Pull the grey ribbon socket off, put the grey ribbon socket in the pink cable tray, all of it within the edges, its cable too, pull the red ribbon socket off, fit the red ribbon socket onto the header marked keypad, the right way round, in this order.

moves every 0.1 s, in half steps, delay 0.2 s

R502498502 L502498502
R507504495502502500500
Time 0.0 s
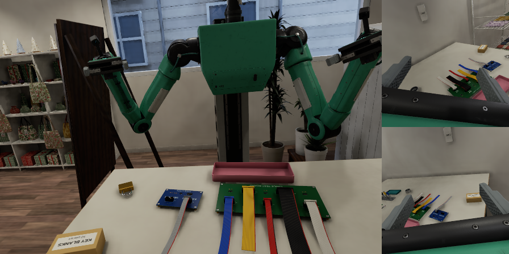C518 R431507445532508406405506468110e425578548 L598508410428507431438538569110e629586490

R518514484506504501500
R532528468510508503500
R542542454514512502500
R551550445518514502500
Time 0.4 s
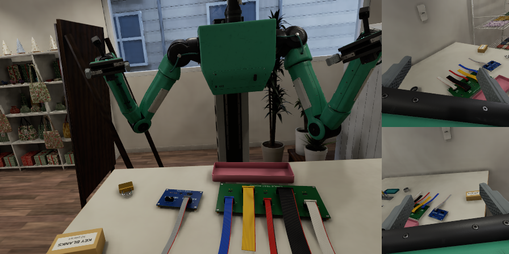C518 R435510440529512405404507472110e424578548 L598508410428507431438538569110e629586490

R556554438520514501500
R558556436523514503500
R558558438523516503500e502502425
R560558438522516501500e517510415
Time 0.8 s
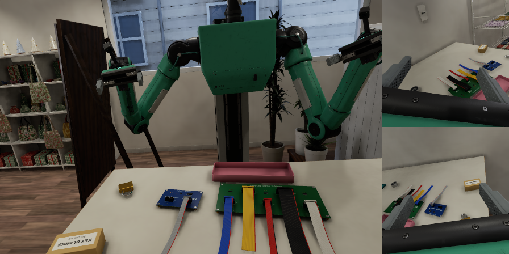C518 R445521428520525405402508481110e422577542 L599508410428507431438538569110e629586490

R560558438522516501500e525510410
R558558438523516503500e532510409
R558558438523514503500e543510410
R558558438522514501500e553510410
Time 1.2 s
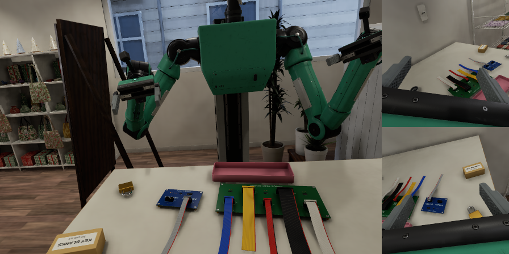C518 R458534414508541409400509496110e425578525 L599508410428507431438538569110e629586490

R561556440522514501500e539498416
R563552439520514501500e475448417
R561554440520514501500e442412411
R553558443523516503500e464416408
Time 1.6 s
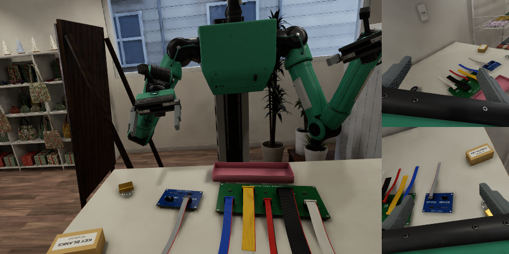C518 R471547400497556417401507508110e434579506 L599508410428507431438538569110e629586490

R551554445522514501500e506442410
R548546451518512500500e528466424
R541536460514510500500e535480441
R527524474510506501500e527486460
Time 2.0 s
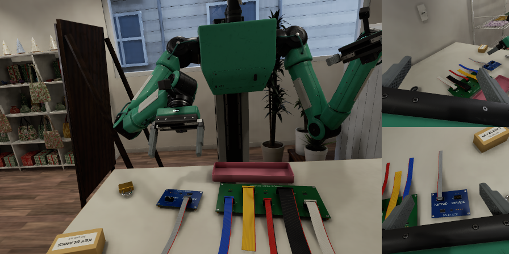C518 R483560386486568428402502521110e428563486 L599508410428507431438538569110e629586490

R517512488506502499500e513486476
R508504497e504490487 L499498504
R502500500
R500500502500500500500
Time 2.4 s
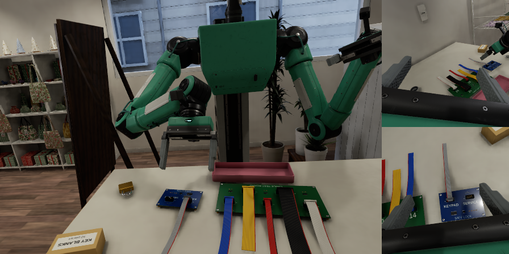C518 R488565381483572433403500525110e434560476 L599508410428507431438538569110e629586490

hold
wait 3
R501496504
hold
hold
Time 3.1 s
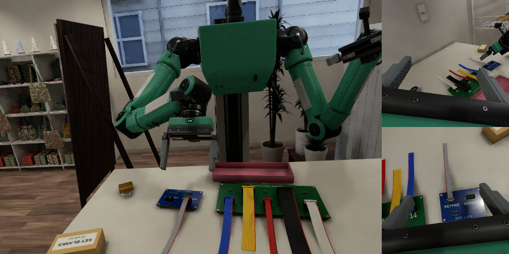C518 R488565381483572433403500525110e434559476 L599508410428507431438538569110e629586490

R500500500500500500460
R497514496500500500460e492490499
R495532493500500500460e480480499
R493544491500500500460e476476499
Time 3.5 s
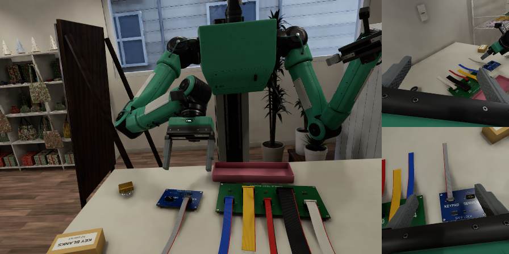C518 R488566381483572433403500525085e434559476 L599508410428507431438538569110e629586490

R493552491500500500475e484486502
R493546493e495500505
R496536499
R500528500
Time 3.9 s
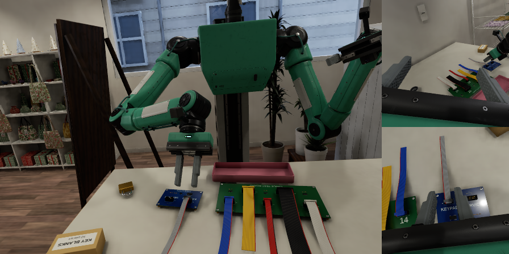C518 R487576378482573434403500526030e429555476 L598508410428507431438538569110e629586490

R500522502
R500510502
hold
hold
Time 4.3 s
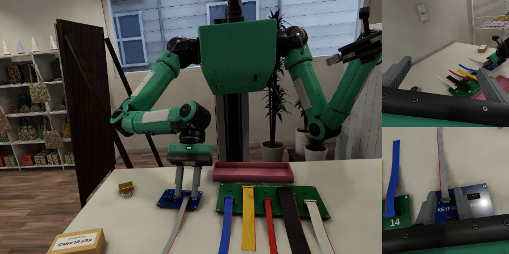C518 R486582378482573434403500525030e429557478 L599508410428507431438538569110e629586490

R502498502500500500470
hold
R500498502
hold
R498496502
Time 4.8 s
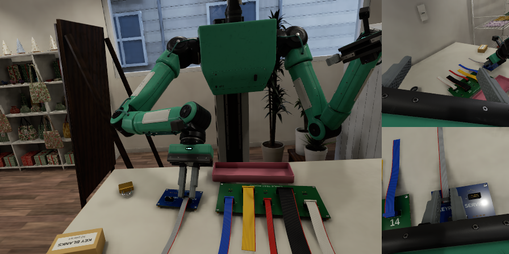C518 R486583378483573434403500525016e429557478 L599508410428507431438538569110e629586490

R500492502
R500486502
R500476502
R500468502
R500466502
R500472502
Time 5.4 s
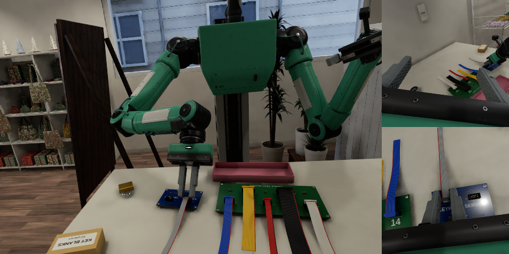C518 R486581378483573434403500525016e429557477 L598508409428507431438538569110e629586490

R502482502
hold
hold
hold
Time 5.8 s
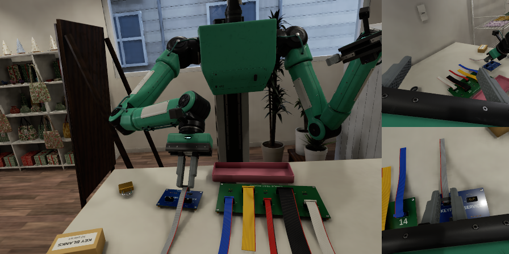C518 R486575378482573434403500525017e429555476 L599508410428507431438538569110e629586490

R500472502
R500444502
R500420502
R503406506500496500500
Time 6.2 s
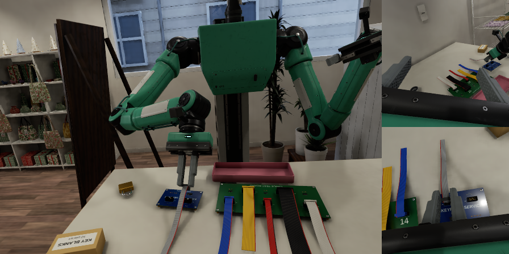C518 R487573378482573433403500525016e429554475 L598508410428507431438538569110e629586490

R511394509500488500500
R518400514500480500500
R527424519500472500500
R531452520500466500500
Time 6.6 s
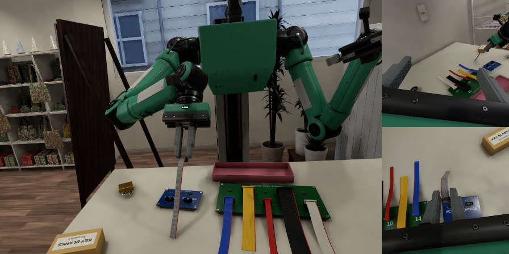C518 R488553379485572433402500521016e428547470 L599508410428507431438538569110e629586490

R531476522500464500500
R533490524500462500500
R533498524502462500500
R533500524502462500500
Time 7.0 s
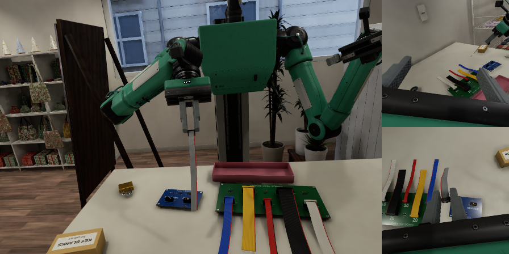C518 R494541383502573431400499497016e425542470 L599508410428507431438538569110e629586490

R533500524500464500500
R534500526500464500500
R534500526500462500500
R534498526500462500500
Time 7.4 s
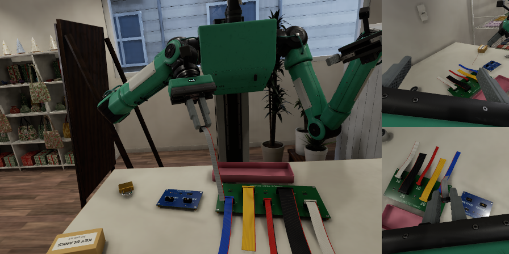C518 R501542388521573435405499469016e422542472 L598508410428507431438538569110e629586490

R534498526500462500500
R532500526500462500500
R532500528502464500500
R532500528500464500500
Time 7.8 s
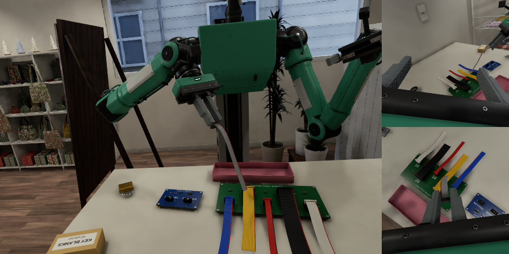C518 R509542393538574444418499443016e420541474 L598508410428507431438538569110e629586490

R532500528500462500500
R532500528500462500500
R530498528500464500500
R530498528502464502500
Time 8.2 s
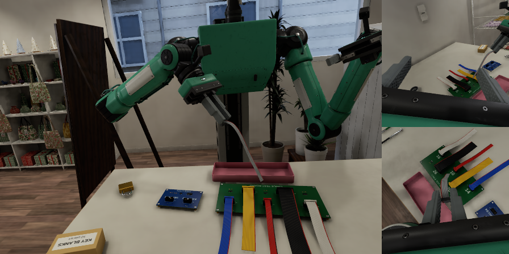C518 R516543399552574458438499422016e420541474 L598508410428507431438538569110e629586490

R530498528502464502500
R528500529500466500500
R521500523500472500500
R519498520500478500500
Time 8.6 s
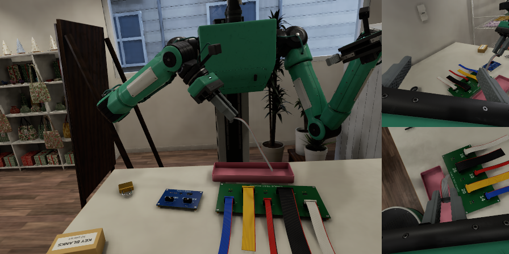C518 R522543405561575475462500407016e423541471 L598508410428507431438538569110e629586490

R512498513500484500500
R505500507500492500500
hold
hold
